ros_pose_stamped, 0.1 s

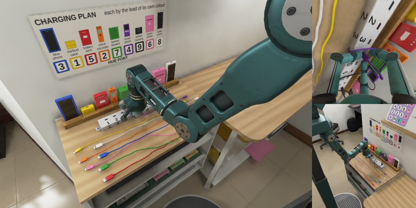R 556 63 47, 61 3 -79, 79 -2 61, 23, tips 0 -15 149, 20 11 152, -20 11 152. Base. Camera 10 283 592, 61 -42 -67, -55 -83 1
pose: {position: {x: 0.5557, y: 0.0625, z: 0.0467}, orientation: {x: 0.674, y: 0.664, z: 0.242, w: 0.217}}
gripper: {position: 0.0233}
thumb: {thumb_x: 0.0000, thumb_y: -0.0146, thumb_z: 0.1490}
index: {index_x: 0.0197, index_y: 0.0113, index_z: 0.1523}
middle: {middle_x: -0.0196, middle_y: 0.0113, middle_z: 0.1524}
base: {forward: 0.0000, left: 0.0000, turn_left: 0.000}

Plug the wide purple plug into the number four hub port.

pose: {position: {x: 0.5481, y: 0.0623, z: 0.0492}, orientation: {x: 0.672, y: 0.662, z: 0.246, w: 0.222}}
gripper: {position: 0.0346}
thumb: {thumb_x: 0.0000, thumb_y: -0.0341, thumb_z: 0.1560}
index: {index_x: 0.0189, index_y: 0.0105, index_z: 0.1523}
middle: {middle_x: -0.0194, middle_y: 0.0107, middle_z: 0.1524}
